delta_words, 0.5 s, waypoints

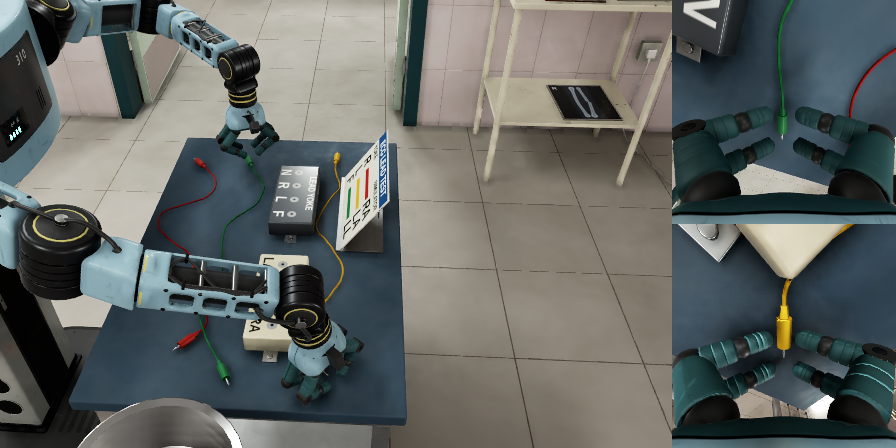R -16 811 583, 15 98 13, 70 -20 69, 19, tips 19 -17 108, 19 18 110, -19 16 109, -19 -16 109. L -198 771 1159, 1 100 -3, -93 0 -37, 18, tips 19 17 109, 19 -17 109, -19 -17 109, -19 17 109. Base. Camera 806, 0 64 76, 100 0 0

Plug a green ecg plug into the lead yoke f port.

R left 20 up 13 away 19 tipnear 4 tipleft 6 open 1t500500500i500500500m500500500r500500500 L right 3 down 32 near 2 open 1t500499500i500500500m500500500r500499500 B500500500
